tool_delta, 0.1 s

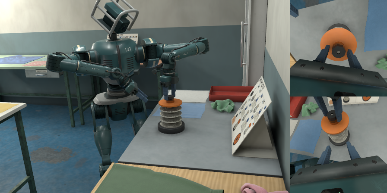R -33 521 1571, 70 71 4, 6 0 -100, 50. L 101 522 1582, 0 100 0, 64 0 77, 56. Base. Camera 712, -2 31 95, 100 6 0

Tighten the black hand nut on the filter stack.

R500500500 L500500500500500500500 B500500500
